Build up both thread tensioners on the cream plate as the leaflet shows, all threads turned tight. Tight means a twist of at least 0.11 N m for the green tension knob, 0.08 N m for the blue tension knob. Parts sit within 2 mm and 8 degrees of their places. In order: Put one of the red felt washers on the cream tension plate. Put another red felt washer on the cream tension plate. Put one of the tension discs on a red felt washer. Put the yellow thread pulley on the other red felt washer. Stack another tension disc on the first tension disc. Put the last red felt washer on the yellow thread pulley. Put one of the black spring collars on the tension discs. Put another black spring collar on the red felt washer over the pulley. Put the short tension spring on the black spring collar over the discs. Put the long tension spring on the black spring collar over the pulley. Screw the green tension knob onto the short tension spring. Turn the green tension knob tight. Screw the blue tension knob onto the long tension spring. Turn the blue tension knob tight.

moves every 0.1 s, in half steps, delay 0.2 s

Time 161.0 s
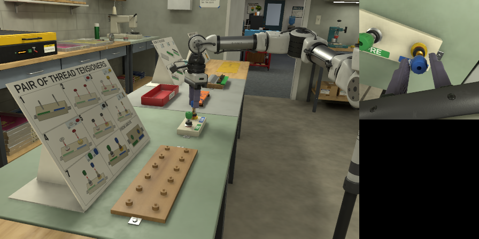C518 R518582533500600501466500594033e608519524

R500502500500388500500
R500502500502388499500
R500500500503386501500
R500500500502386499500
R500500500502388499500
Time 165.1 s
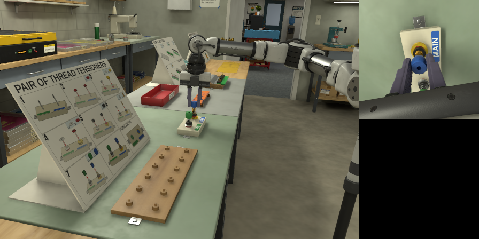C518 R518582533501600501594499467024e607529525

R500500500499612503500
R500500500499612503500
R500500500499614503500e503502501
R500500500498614501500
R500500500498612501500
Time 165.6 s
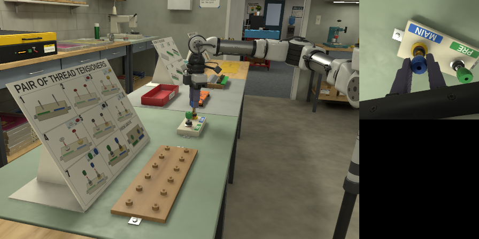C518 R518582533500600501516500401024e608527525

R500500500500612500500
R500500500498614501500
R500500500498614501500
R500500500498612501500
R500500500498612501500
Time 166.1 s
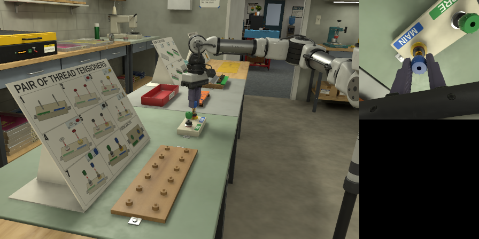C518 R518582533500600501428501430024e608525525

R500500500498614501500
R498500501498614501500e504496499
R498500501499612503500
R498500501499612503500
R498500501499614503500
